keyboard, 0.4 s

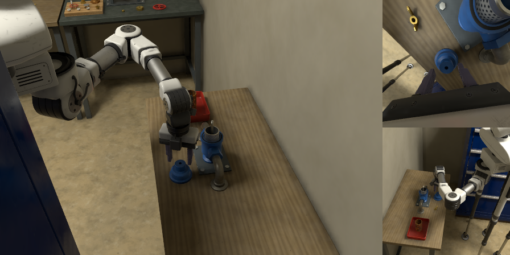R -48 786 806, 0 100 0, 97 0 -24, 54. Base. Camera 1662, -1 63 77, 100 1 0

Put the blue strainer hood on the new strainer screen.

> f20
